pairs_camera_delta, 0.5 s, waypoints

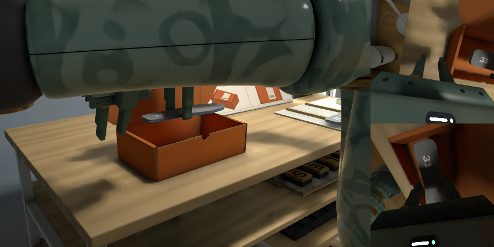R -15 -28 766, 0 95 30, -61 -24 76, 51. L -136 12 647, -22 79 57, 79 -19 58, 30. Base. Camera 322, 0 -95 -31

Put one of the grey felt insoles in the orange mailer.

R: position x=-1 y=+53 z=+20 rotation rx=+0.0 ry=+0.0 rz=-0.1 grip=-4 | L: position x=+0 y=+0 z=+0 | base forward=+0 left=+0 turn_left=+0.0
